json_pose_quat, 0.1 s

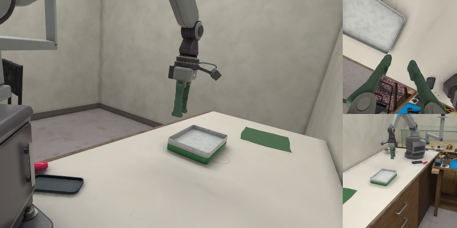R 370 319 160, -1 0 -100, -52 -85 1, 41. Camera 194 -232 315, 25 92 -28, 97 -23 13
{"arm": {"position": [0.370, 0.319, 0.160], "rotation": [0.003, 0.963, -0.270, -0.003], "gripper": 0.041}}

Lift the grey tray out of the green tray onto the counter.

{"arm": {"position": [0.402, 0.328, 0.122], "rotation": [0.003, 0.940, -0.341, -0.003], "gripper": 0.040}}
